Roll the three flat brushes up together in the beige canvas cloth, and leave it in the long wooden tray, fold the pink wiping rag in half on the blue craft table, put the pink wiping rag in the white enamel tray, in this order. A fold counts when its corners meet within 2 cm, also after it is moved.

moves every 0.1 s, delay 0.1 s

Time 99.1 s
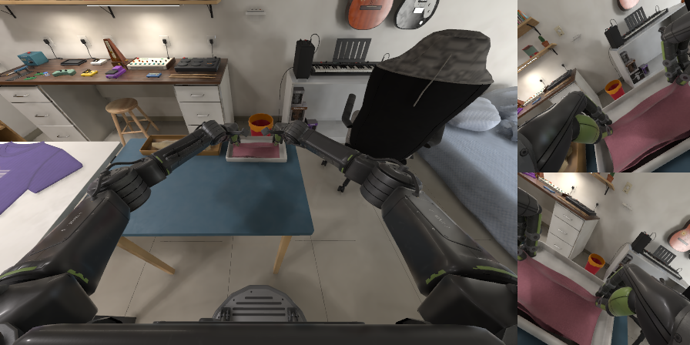C549 R520626404484595527493472596000t515539625i521552626m504550626r488547622l472549609e573579305 L478626404516595527493529404000t516463626i522449626m504448626r487453622l473452609e428581301 E500549

R501513518505500500500 L501513518505500499500
R501513516504500500500 L500512516504499500500
R501507509 L500507509
R501501502502501500500 L500501502501500500500
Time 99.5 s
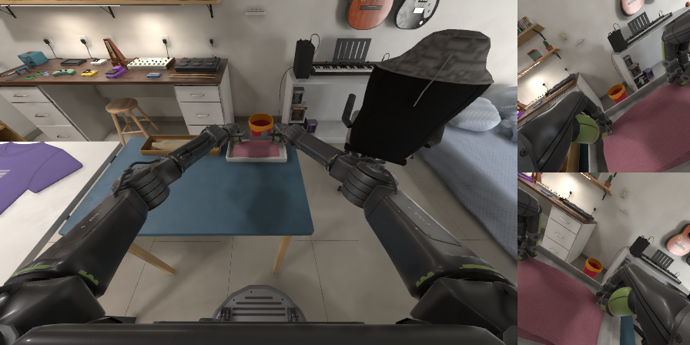C549 R520632411484594531492467594000t515539625i521553626m503550626r488547622l472549609e565580306 L478631411516593532494533406000t516463626i522449626m504448626r487453622l473452609e436582303 E500549

L500499499501500500500
Rt502516494i499488496m501495498
Rt501512497i499491497m501497499
Rt501510497
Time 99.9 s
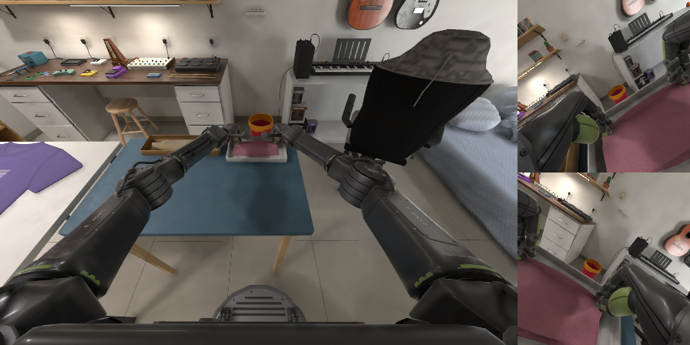C549 R520632412484593533493466594000t515539625i521552626m504550626r488547622l472549609e564580306 L478631411516593533494534406000t516463626i522449626m504448626r487453622l473452609e438582303 E500549

hold
R501499497i500492497 L501498497
hold
R501499497
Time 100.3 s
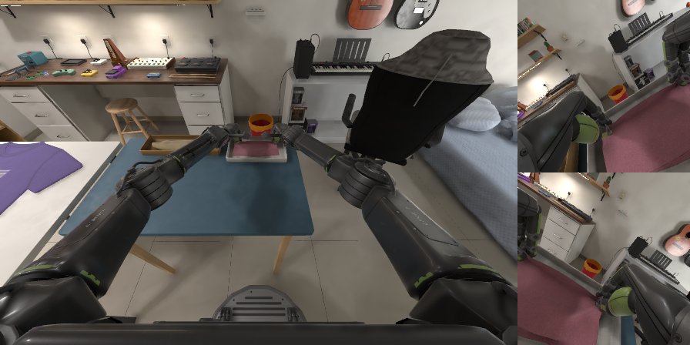C549 R520632412484593533493466594000t515539625i522552626m504550626r488547622l472549609e564580306 L478631411516593533494534406000t516463626i522449626m504448626r487453622l473452609e438582303 E500549

L500499498
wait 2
Rt500509497i499494498m500499499r499502500l499502500 Lt501482494i498508497m500503498r500498500l499498500
Rt500500499i499502500m500506500r499511501l499507501 Lt500494496i499496500m499496499r500492500l498492501
Rt500491499i499511499m500514500r500514500l499517501 Lt499506498i500488500m500489499r500480502l499483501
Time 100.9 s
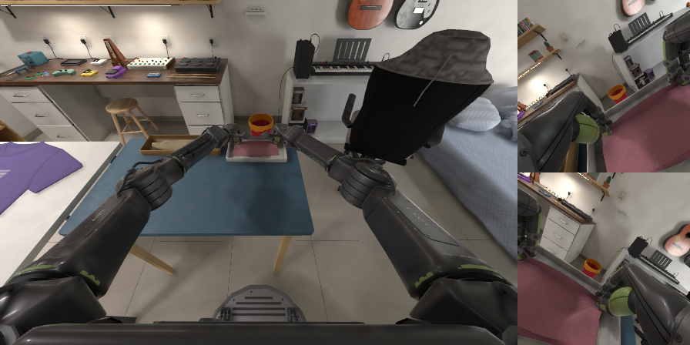C549 R520632412484593533493466594000t515539625i522553626m504550626r488547622l472549609e564580306 L478631411516593533494534406000t516463626i522449626m504448626r487453622l473451609e438582303 E500549

Rt500487499i499514499r500515500l501518500 Lt500511499i500488499m500485500r500486500l500481500
Ri500513499m500512499r501509499l501513499 Lt500513500i500486498r501493499l501488499
Ri500507500r500508500l501506499 Lt500508500i500491499r500495499l501494499
Ri500502500r500505500 Lt500503500r500495500
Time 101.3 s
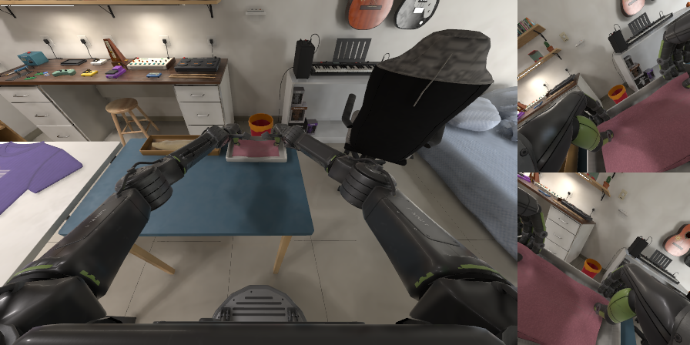C549 R520632412484593533493466594021t515529624i521565625m504564626r488563622l472567610e564580306 L478631411516593533494534406021t515471624i521437625m504434625r488437622l472432609e438582303 E500549

Rm500501500l500501500
Rt500498500
hold
R500493498499500500500 L500493498
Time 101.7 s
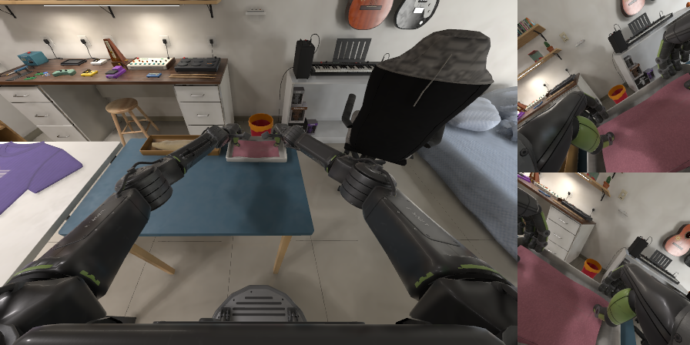C549 R520632412484593533493466594026t515526624i521567625m504568625r488568622l472570609e564580306 L478631411516593533494534406026t515474624i521432625m504432625r487432622l472430609e438582303 E500549

R500484498498500500500t499499501 L501484498499500500500i500501500
R500476496498499500500 L500476496498500500500
R501472491497499500500t500501500 L499472492497500500500e486486502
R504474481495500500500 L496474482495500500500
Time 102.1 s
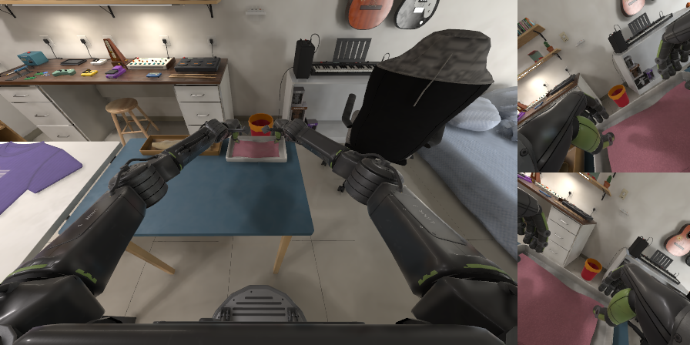C549 R520625411484594530492468595027t515525625i521567625m504568625r488568622l472570609e567578306 L478624410516594531494532406026t515474624i521433625m504432625r487432622l472430609e435580303 E500549

R506478469494500500500 L492479468493500501500
R509483460493500500500 L490484460492500501500
R510486457492500500500e534499489 L489486457492500501500
R511487457491500500500e530500488 L489488456492500500500
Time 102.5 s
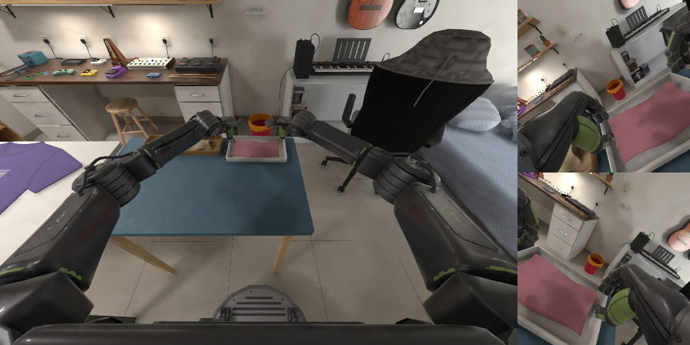C549 R524616397484596522493477597026t515526624i521567625m504568625r488568622l472570609e581575305 L475616397515596522494523403026t515474624i521433625m504432625r487432622l472430609e421576301 E500549

R511488457491500500500e528496489 L489488457492500500500
R510488457491500500500 L489489457491500500500
R510487458492500500500 L489487457491500500500
R508490467494500500500 L491490467493500501500
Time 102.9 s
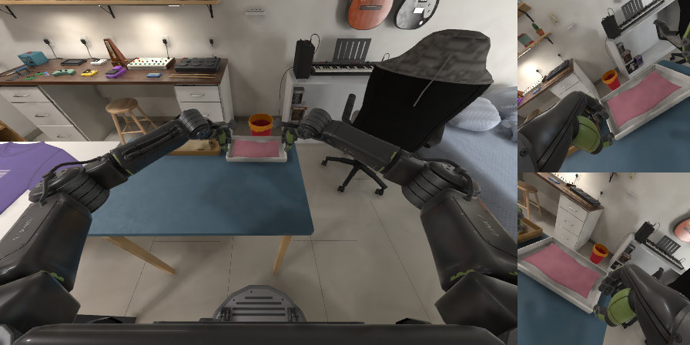C549 R529611376485598509493490599026t515526624i521567625m504568625r488568622l472570609e598572298 L470610375515598509494510401026t515474624i521433625m504432625r487432622l472430609e405574293 E500549

R504495483496500500500 L496495484
hold
hold
hold
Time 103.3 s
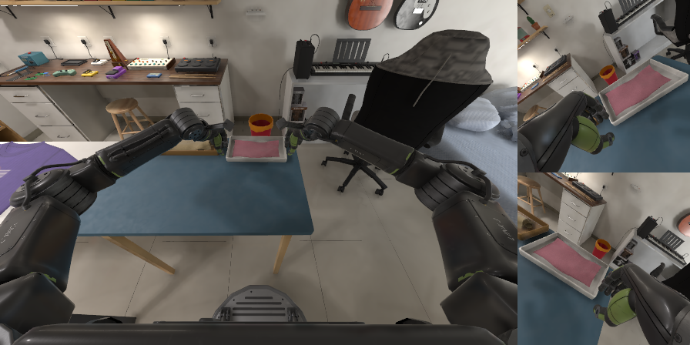C549 R530610372485599505493494600026t515526624i521567625m504568625r488568622l472570609e600572297 L469610372514599506494507400026t515474624i521433625m504432625r487432622l472430609e403573292 E500549

hold
hold
R500498499 L500498499
R500498500
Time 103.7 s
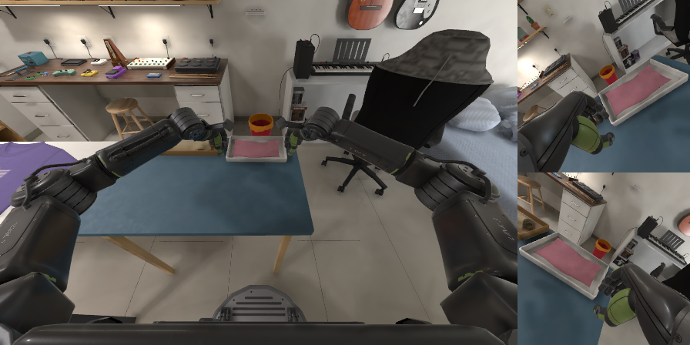C549 R530610372485599505493494600026t515526624i521567625m504568625r488568622l472570609e600572297 L469609372514599506494507400026t515474624i521433625m504432625r487432622l472430609e403573292 E500549

hold
hold
hold
hold
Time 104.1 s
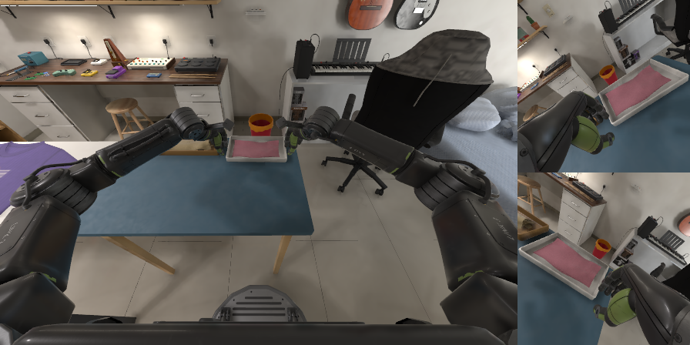C549 R530610372485599505493494600026t515526624i521567625m504568625r488568622l472570609e600572297 L469609372514599506494507400026t515474624i521433625m504432625r487432622l472430609e403573292 E500549

hold
hold
hold
hold
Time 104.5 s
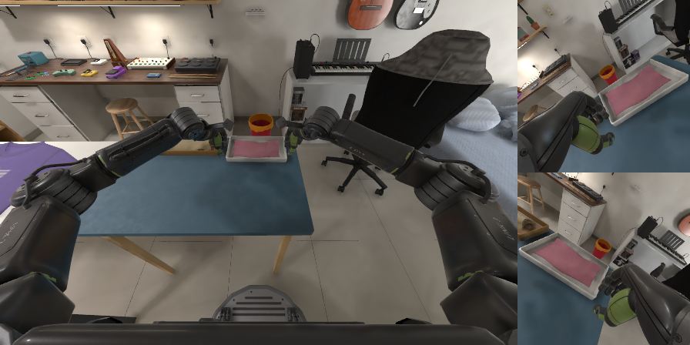C549 R530610372485599505493494600026t515526624i521567625m504568625r488568622l472570609e600572297 L469609372514599506494507400026t515474624i521433625m504432625r487432622l472430609e403573292 E500549

hold
hold
hold
hold
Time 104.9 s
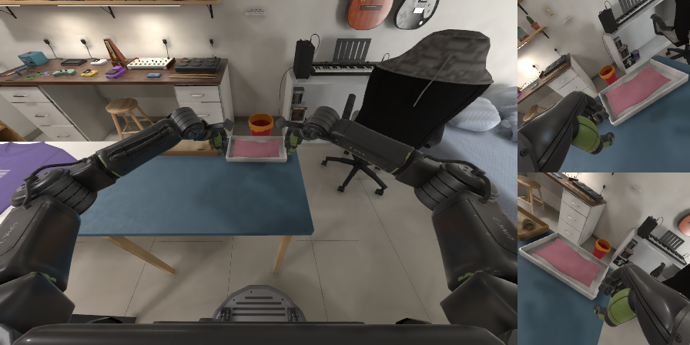C549 R530610372485599505493494600026t515526624i521567625m504568625r488568622l472570609e600572297 L469609372514599506494507400026t515474624i521433625m504432625r487432622l472430609e403573292 E500549

done
